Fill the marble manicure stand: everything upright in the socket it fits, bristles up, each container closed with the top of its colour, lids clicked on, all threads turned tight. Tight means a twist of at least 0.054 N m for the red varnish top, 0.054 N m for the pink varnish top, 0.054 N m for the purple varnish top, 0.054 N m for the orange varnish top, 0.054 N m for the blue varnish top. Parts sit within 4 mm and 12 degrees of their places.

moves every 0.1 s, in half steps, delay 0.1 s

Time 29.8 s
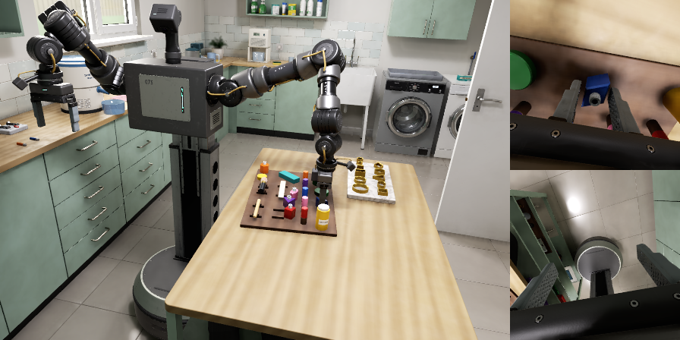C523 R356587520500600500405500531110e341517583 L561657545500600501480501402039e561539585

L500498500
hold
hold
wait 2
L501490502
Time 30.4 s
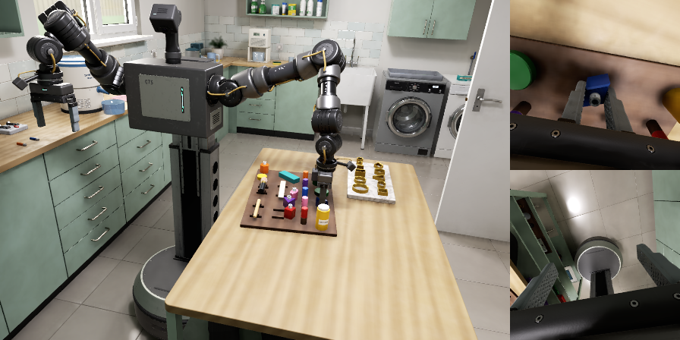C523 R356587520500600500405500531110e341517583 L561657545500600501480501402026e561539585

L503478505
L519462522500506500500
L534452541500514500500e482444533
L555448563498522501500e480438547
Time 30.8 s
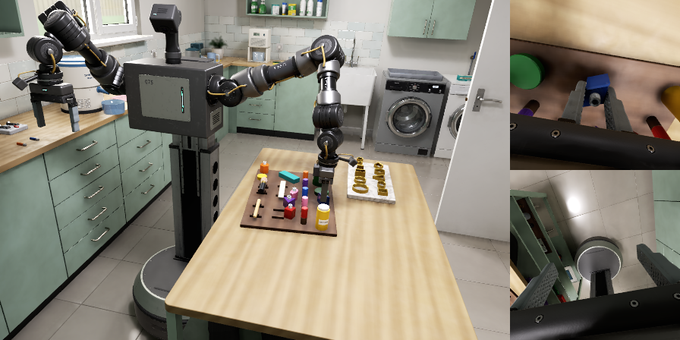C523 R356587520500600500405500531110e341517583 L563652547500600501477501403026e560535587

L568452579500526500500
L576460588500528500500
L579468591500530500500
L583480594500530500500
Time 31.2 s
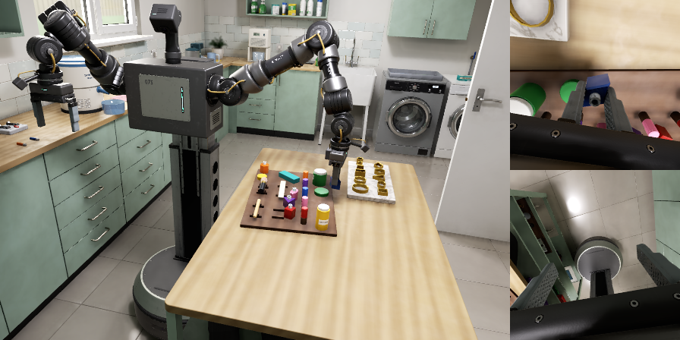C523 R356586520500600500405500531110e341517583 L574644560500600500462500407026e557525597

L584490595502530499500
L584496595502532499500
L585498597500532500500
L585498597500532500500
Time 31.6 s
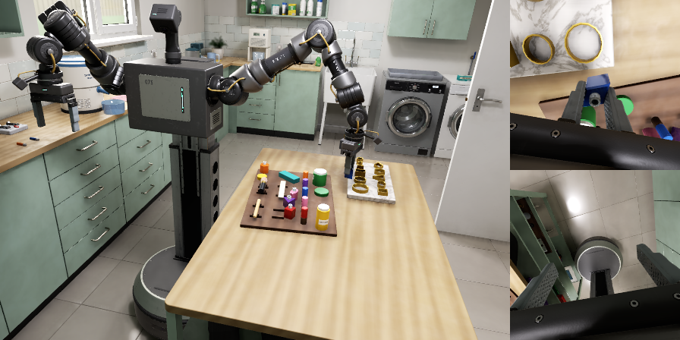C523 R356587520500600500405500531110e341517583 L593641581500600501441500419026e557522605

L584500595499532498500
L584500595501532497500
L583500598502532499500
L583500598502532499500
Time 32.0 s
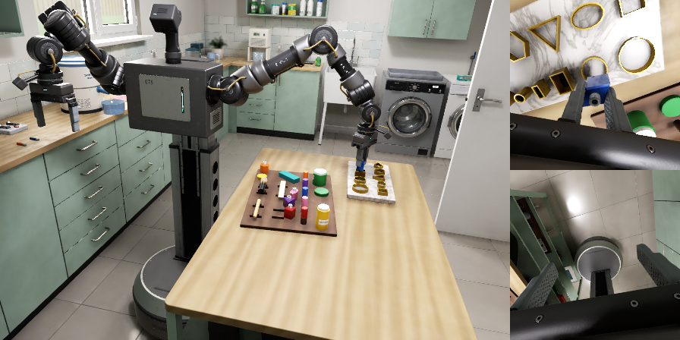C523 R356587520500600500405500531110e341517583 L609641600500600500425500434026e560526611

L585500597500532500500
L584502595500532500500
L584504595499532498500
L579516589501528497500
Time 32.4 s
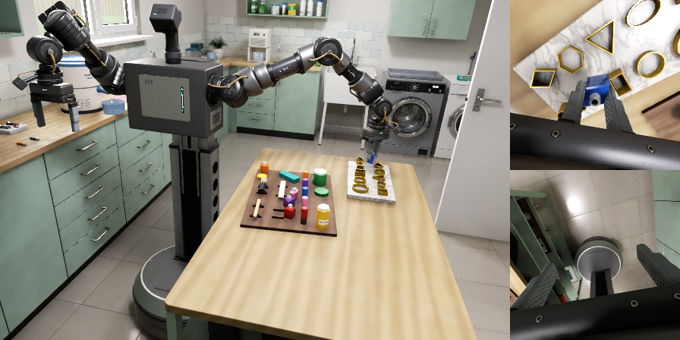C523 R356587520500600500405500531110e341517583 L626641619499600500412500452026e565536617

L572528581501526497500
L554530562502520499500
L536524542500514500500
L518514520
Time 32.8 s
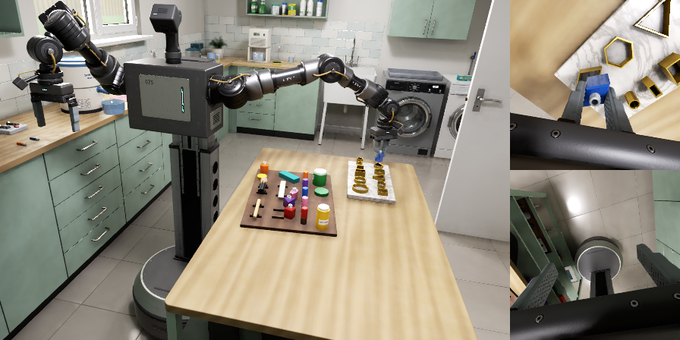C523 R356586520500600500405500531110e341517583 L639646634500600500406500467026e571552625

hold
L498498501502500499500
hold
hold
